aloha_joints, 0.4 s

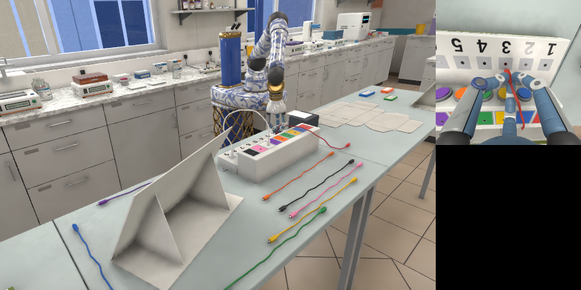R joints 23 44 -22 94 26 48 -121, 460 -303 89, 3 5 -100, 45 89 6, 7, tips 0 -7 146, 9 10 149, -9 11 148. Torso joints 583. Base. Camera 1213 -1290 593, -70 58 -42, 66 75 -4
[0.402, 0.776, -0.390, 1.638, 0.455, 0.830, -2.114, 0.05, 0.000, -0.007, 0.146, 0.009, 0.010, 0.149, -0.009, 0.011, 0.148, 0.583, 0.000, 0.000, 0.000]

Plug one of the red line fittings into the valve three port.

[0.403, 0.777, -0.389, 1.636, 0.454, 0.834, -2.113, 0.03, 0.000, -0.013, 0.147, 0.006, 0.001, 0.146, -0.006, 0.010, 0.147, 0.583, 0.000, 0.000, 0.000]
